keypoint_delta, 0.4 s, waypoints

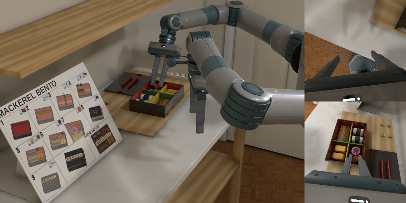R 19 821 1839, -22 82 -52, -92 0 39, 24. L 143 756 1411, 0 100 0, -7 0 100, 128. Base. Camera 880, 0 44 90, 100 0 0

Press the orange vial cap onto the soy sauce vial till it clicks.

R500500500514499495486500507 L500500500500499500500499500 B500500500
